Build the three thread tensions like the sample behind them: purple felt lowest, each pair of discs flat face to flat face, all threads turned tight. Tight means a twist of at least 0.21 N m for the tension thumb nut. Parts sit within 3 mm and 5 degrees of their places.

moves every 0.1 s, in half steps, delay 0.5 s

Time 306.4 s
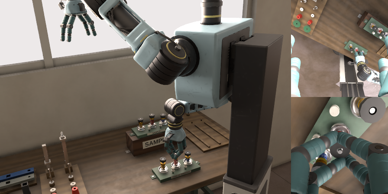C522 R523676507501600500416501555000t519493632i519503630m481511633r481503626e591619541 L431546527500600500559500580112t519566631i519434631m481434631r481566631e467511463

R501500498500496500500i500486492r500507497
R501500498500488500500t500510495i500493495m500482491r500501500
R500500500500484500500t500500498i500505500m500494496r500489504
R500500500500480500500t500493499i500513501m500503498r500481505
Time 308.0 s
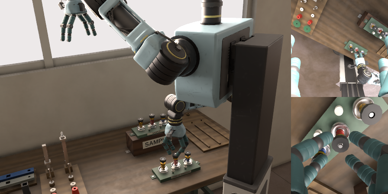C522 R523671506500600500406500534019t518484631i519519631m481516631r481476633e590619544 L431546527500600500559500581112t519566631i519434631m481434631r481566631e467511463

R508496503501372498500
R504496505499372497500
R500496507498370499500
R499498509498364499500
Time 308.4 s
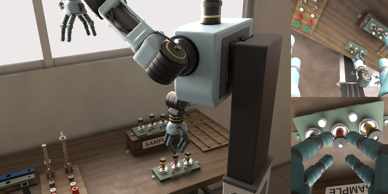C522 R525668504499600500406499467016t518484631i519517631m481516631r481483631e584616552 L431546528500600500559500580112t519566631i519434631m481434631r481566631e467511463

R495498511500360500500
R491500511501358498500
R485500509501358498500
R481500507501356498500
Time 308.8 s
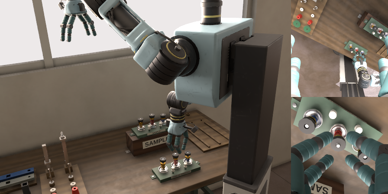C522 R526667505500600500449500414016t518484631i519517631m481516631r481483631e578612560 L431546528500600500559500580112t519566631i519434631m481434631r481566631e467511463

R477500506500356500500
R475500505500356500500
R471500500500358500500
R469500496500358500500
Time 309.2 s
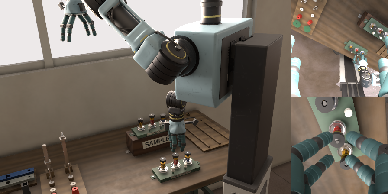C522 R525667506500600500521500402016t518484631i519517631m481516631r481484631e570607567 L431546528500600500559500580112t519566631i519434631m481434631r481566631e467511463

R468500491500358500500
R466500487500356500500
R467500481500356500500
R467502478500360500500
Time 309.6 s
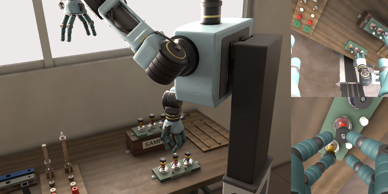C522 R521667507500600500583500444016t518484631i519517631m481516631r481484631e561600571 L431546528500600500559500580112t519566631i519434631m481434631r481566631e467511463

R470502476500374500500
R475504476500396500500
R481510478500430500500
R486516481500460500500
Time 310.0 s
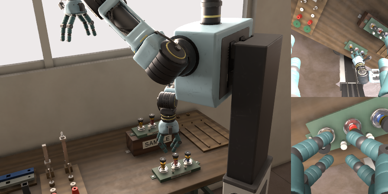C522 R516667506500600500598500517016t518484631i519517631m481516631r481484631e550594572 L431546528500600500559500580112t519566631i519434631m481434631r481566631e467511463

R491516489
hold
hold
R501500498
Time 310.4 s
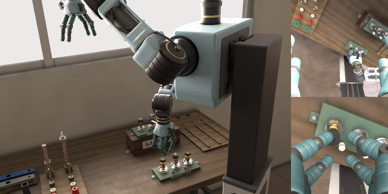C522 R511668503500600500567500574016t518484631i519517631m481516631r481484631e540588569 L431546527500600500559500580112t519566631i519434631m481434631r481566631e467511463

hold
hold
R501514498
R501528498500502500500
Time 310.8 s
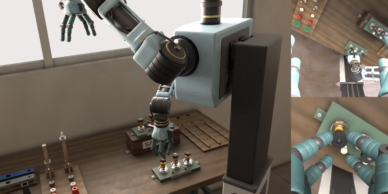C522 R509670501500600500558500581016t518484631i519517631m481516631r481484631e537587566 L431546527500600500559500580112t519566631i519434631m481434631r481566631e467511463

R501540498
R503540499
R503528499
R503516499500502500500t500505500i500494500m500495500r500506500
R503506499500504500500
Rt500506500i500494500m500495500r500506500
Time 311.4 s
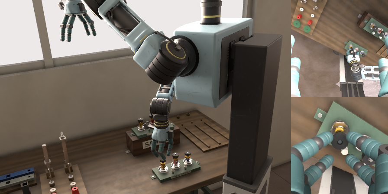C522 R509672501500600500558500581016t518484631i519517631m481516631r481484631e537588565 L431546527500600500559500580112t519566631i519434631m481434631r481566631e467511463

R500500500500504500500t500506500i500494500m500495500r500506500
R500498500500508500500t500506500i500494500m500495500r500506500
R501498498500530500500t500506500i500494500m500495500r500506500
R503498499502558501500m500494500
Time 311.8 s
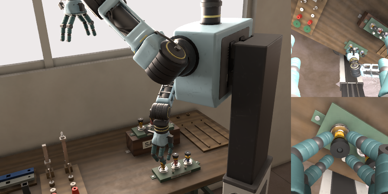C522 R509677501500600500559500581015t518485631i519516631m481516631r481484631e538590564 L431546527500600500559500580112t519566631i519434631m481434631r481566631e467511463

R503500499502594501500t500506497i500491496m500491496r500509496
R503500499499624502500t500508496i500488494m500488495r500511495
R503500499499646502500i500489495m500489495
R503500499499656502500t500512494i500482491m500483491r500517491
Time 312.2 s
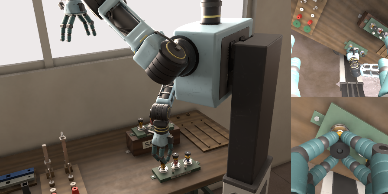C522 R509677501501600500561500579000t518492632i519509632m481510631r481491632e538591564 L431546527500600500559500580112t519566631i519434631m481434631r481566631e467511463

R501498498500660500500t500511494i500483491m500481490r500518490
R501498498500660500500i500483491r500519490
R501498498500660500500r500515492
R501498498500660500500t499512494i500482490m500482490r500516491
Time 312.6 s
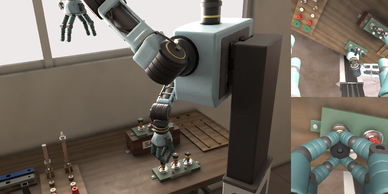C522 R509677501500600500587500549000t519494631i519506632m481507632r481495631e542594564 L431546527500600500559500580112t519566631i519434631m481434631r481566631e467511463

R501498498500660500500
R501498498500660500500
R501498498502660501500
R501498498502660501500
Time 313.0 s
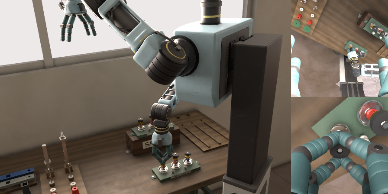C522 R509678501500600500595500467000t519497630i519503631m481505631r481498630e549602562 L431546528500600500559500580112t519566631i519434631m481434631r481566631e467511463

R501498498500660500500
R501498498500660500500
R501498498500660500500
R501498498502660501500
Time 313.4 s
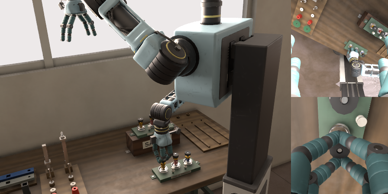C522 R509678501500600499537499407000t520497630i519503631m481505631r481499630e557609558 L431546528500600500559500580112t519566631i519434631m481434631r481566631e467511463

R501498498502660501500
R501498498502660501500
R501500498500662500500
R501500498500662500500
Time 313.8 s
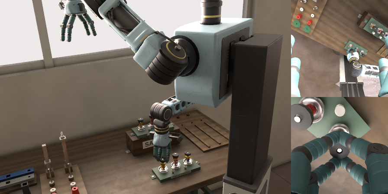C522 R509678501500600500454500411000t520496631i519503631m481504631r481498630e565615552 L431546528500600500559500580112t519566631i519434631m481434631r481566631e467511463

R501498498500660500500
R501498498502660501500
R501498498502660501500e532502415
R501498498502656501500
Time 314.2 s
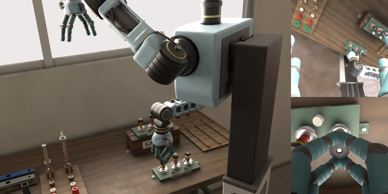C522 R509678501500600500403500476000t520496631i519503631m481504631r481498630e573619542 L431546528500600500559500580112t519566631i519434631m481434631r481566631e467511463

R501498498502638501500t499507496i500489493m500489493r500510494
R501498498502614501500t499497499i500501498m500501498r500497499
R501498498502576501500t499490500i500510500m500509500r500488501
R501498498t499489501i500512501m500510501r500486501
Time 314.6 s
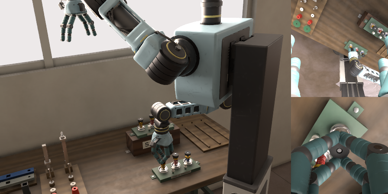C522 R509678501501600499419501558000t520496631i519503631m481504631r481498630e580622530 L431546527500600500559500580112t519566631i519434631m481434631r481566631e467511463

Rt499490502i500513502m500510502r500486502
Rt500496501i500510501m500506501r500490501
Rt500499500i500503500m500502500r500498500
Rt500501500i500499500r500501500
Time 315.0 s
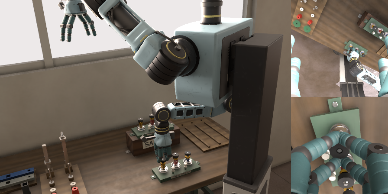C522 R509678501500600500482500598000t519496630i519503630m481505630r481498630e584621517 L431546527500600500559500580112t519566631i519434631m481434631r481566631e467511463

R501500498500496500500m500499500
R501500498500474500500t500501500r500502500
R501498498500444500500
R502498501500406500500e482508560
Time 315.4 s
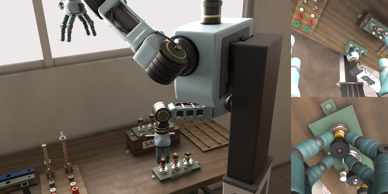C522 R509678501500600500500500600015t518485632i519515631m481515631r481484631e584620514 L431546527500600500559500580112t519566631i519434631m481434631r481566631e467511463

R502498501500374500500
R502500501500354500500
R502500501498344499500
R503500499499340497500
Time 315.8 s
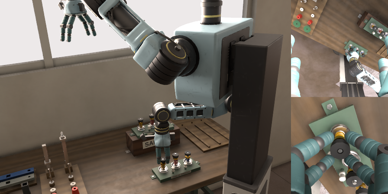C522 R509678501500600500494500600013t519486631i519515631m481515631r481485631e584620515 L431546527500600500559500580112t519566631i519434631m481434631r481566631e467511463

R503500499499340497500
R504500501498340499500e454484585
R503500502498340499500
R503500502498340499500
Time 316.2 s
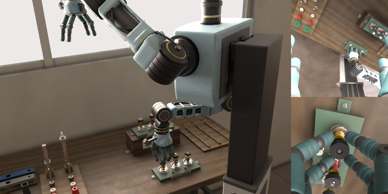C522 R509677501499600500435499576013t519486631i519515631m481515631r481486631e582622525 L431546527500600500559500580112t519566631i519434631m481434631r481566631e467511463

R502500501500340500500
R502500501500340500500
R502500501500338500500
R503498499499338497500
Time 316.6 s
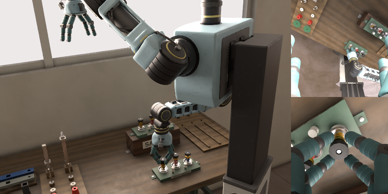C522 R509678500500600500400500500013t519486631i519515631m481515631r481486631e576620537 L431546527500600500559500580112t519566631i519434631m481434631r481566631e467511463

R503498499499338497500
R502500501501340498500
R502500501500340500500
R502500501500340500500
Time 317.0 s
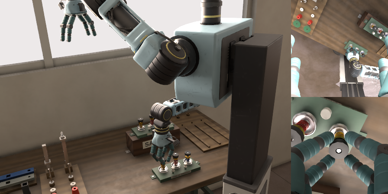C522 R509678501499600500435500424013t519486631i519515631m481515631r481486631e569617548 L431546528500600500559500580112t519566631i519434631m481434631r481566631e467511463

R503498499498340499500
R501498498501340498500
R501498498501340498500
R500500500500338500500
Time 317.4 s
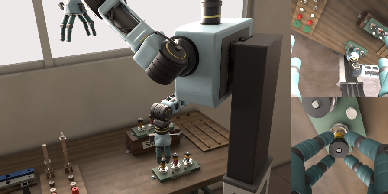C522 R509678501500600500516500401013t519486631i519515631m481515631r481486631e560611556 L431546527500600500559500580112t519566631i519434631m481434631r481566631e467511463

R502500501500338500500
R502500501500338500500
R502498501501342498500t500506500i500495500m500495500r500505500
R503498499501362498500
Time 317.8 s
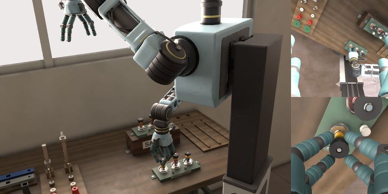C522 R509678501500600500585500448013t519486631i519515631m481515631r481486631e553605561 L431546528500600500559500580112t519566631i519434631m481434631r481566631e467511463

R502498501501386498500t500506500i500495500m500495500r500505500
R503500499498426499500t500506500i500495500m500495500r500505500
Ri500494500m500495500r500505500
R502500501500484500500m500495500r500505500
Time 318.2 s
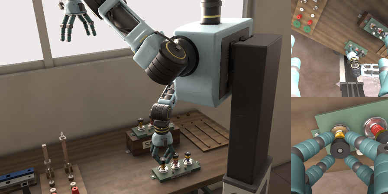C522 R509678501500600500595500531012t519486631i519514631m481514631r481486631e544597563 L431546527500600500559500580112t519566631i519434631m481434631r481566631e467511463

R503500499500494500500t500505498i500494498m500494498r500505498
Rt500510495i500486493m500487494r500513494
R501500498m500487493
Rt500510495i500485493m500485493r500514493
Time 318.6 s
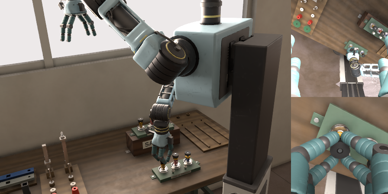C522 R509678501500600500562500578000t519493632i519509631m481509631r481491631e538591563 L431546527500600500559500580112t519566631i519434631m481434631r481566631e467511463

R501498498500504500500m500486493
R501498498500526500500
R501498498500556500500
R501498498500594500500
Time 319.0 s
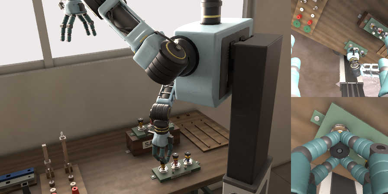C522 R509678501500600500559500581000t519497631i519505631m481506631r481494631e538590564 L431546527500600500559500580112t519566631i519434631m481434631r481566631e467511463

R501498498500626500500t499507497i500487493m500488494r500512494
R501498498500646500500t499509496i500485492m500486493r500514493
R503498499502656501500t499510495i500483491m500484492r500515492
R503498499502660501500t499509495i500485491m500486492r500514492
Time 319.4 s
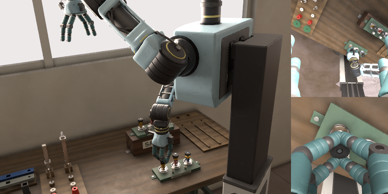C522 R509678501500600500564500577000t519498630i519504631m481503630r481496630e538591563 L431546528500600500559500580112t519566631i519434631m481434631r481566631e467511463

R501498498502662501500t499507496i500487493m500488493r500512494
R501498498500662500500
R501498498500662500500t499509496i500485492m500486493r500514493
R501498498499662502500t499510495i500484491m500485492r500515492
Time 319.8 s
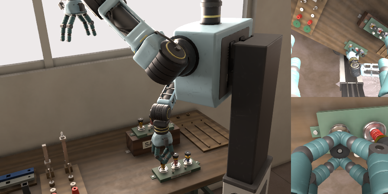C522 R509678501500600500597500523000t519498630i519504631m481503630r481497630e543596563 L431546528500600500559500580112t519566631i519434631m481434631r481566631e467511463

R501498498500662500500t499509495m500486492r500514492
R501498498502662501500t499507497i500488494m500488494r500511494
R501498498500662500500t499508496i500487493
R501498498502662501500m500488493r500512493
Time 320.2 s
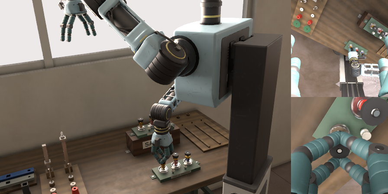C522 R509678501500600500581500441000t519498630i519504630m481503630r481497630e551603561 L431546528500600500559500580112t519566631i519434631m481434631r481566631e467511463

R501498498500662500500t499507496i500488494m500489494r500511494
R501498498500660500500
R501498498500660500500t499508496i500487493m500488493r500512493
R501498498502662501500t499509495i500486492m500486492r500514492
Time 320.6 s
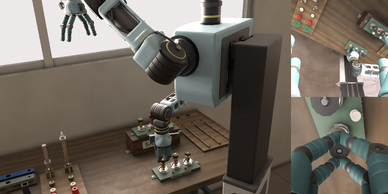C522 R509678501500600500508500400000t519498630i519503630m481503630r481497630e559610557 L431546528500600500559500580112t519566631i519434631m481434631r481566631e467511463

R501498498502662501500t499510495i500485492
R501498498502662501500
R501498498500662500500i500485491m500485491r500515491
R501498498500662500500m500486492r500514492
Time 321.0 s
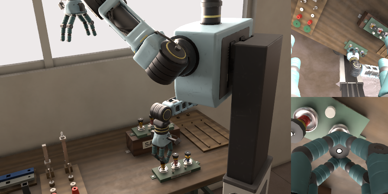C522 R509678501500600500430500429000t519498630i519503630m481503630r481497630e567616550 L431546528500600500559500580112t519566631i519434631m481434631r481566631e467511463

R501498498500662500500
R502498497502660501500
R502498497502656501500r500515492e527498415
R502498497502640501500t499505497i500491495m500491495r500509495
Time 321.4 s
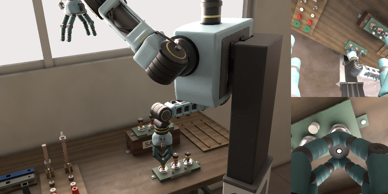C522 R509678501500600500400500508000t519497630i519503630m481502630r481497630e575620540 L431546528500600500559500580112t519566631i519434631m481434631r481566631e467511463

R501498498502614501500t499496500i500502499m500503499r500498499
R501498498502576501500t499489501i500510501m500510501r500490501
Rt499488501i500512501m500512501r500488501
Rt499489501i500513502m500512502r500487502
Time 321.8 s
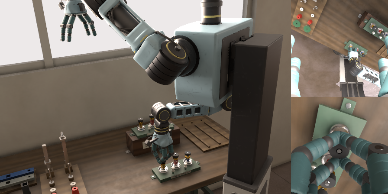C522 R509678501500600499441501581000t519497630i519503630m481503630r481497630e581622527 L431546528500600500559500580112t519566631i519434631m481434631r481566631e467511463

R501498498500506500500t500495500i500510501m500507501r500492501
Rt500499500i500504500m500502500r500498500
Rt500501500i500499500m500499500r500501500
R501498498500496500500i500497500
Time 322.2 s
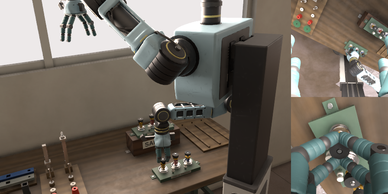C522 R509678501500600500496500600000t519491630i519507630m481507630r481493630e584621516 L431546527500600500559500580112t519566631i519434631m481434631r481566631e467511463

R500498500500472500500
R502500501500444500500
R502500501500406500500
R503500499500374500500e477506578
R502500501500354500500
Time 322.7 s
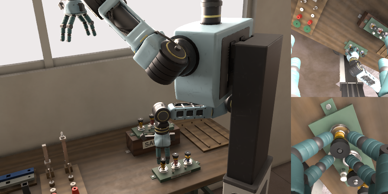C522 R509678501500600500500500600016t518485631i519517631m481516631r481484631e584621515 L431547527500600500559500580112t519566631i519434631m481434631r481566631e467511463

R502500501500344500500
R503500502498342499500
R504500501498340499500
R503500499498340499500
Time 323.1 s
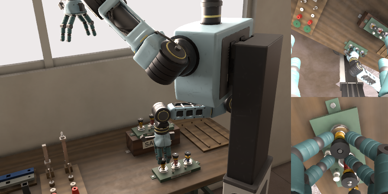C522 R509678501500600500477500597013t518485631i519515631m481515631r481485631e583621518 L431546527500600500559500580112t519566631i519434631m481434631r481566631e467511463

R503500499498338499500
R502500501500340500500
R502500501501340498500
R502498501500340500500
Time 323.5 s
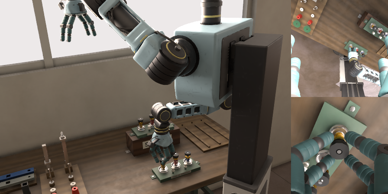C522 R509678501500600501414499551013t518485631i519514631m481515631r481485631e579621532 L431546527500600500559500580112t519566631i519434631m481434631r481566631e467511463

R502498501501338498500
R503498499499338497500
R503500499499340497500
R503500499499340497500
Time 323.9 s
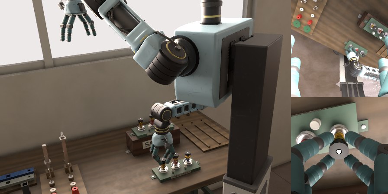C522 R509678501500600500405500468013t518485631i519514631m481515631r481485631e573619543 L431546527500600500559500580112t519566631i519434631m481434631r481566631e467511463

R502500501500340500500
R502500501500340500500
R502500501500340500500
R502498501500338500500
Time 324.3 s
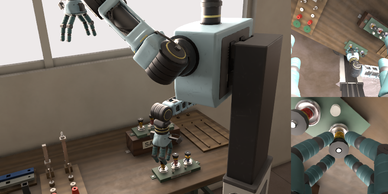C522 R509678501499600500463500407013t518485631i519514631m481515631r481485631e565614552 L431546527500600500559500580112t519566631i519434631m481434631r481566631e467511463

R502498501501338498500
R501498498501338498500
R501498498501340498500
R501500498500340500500
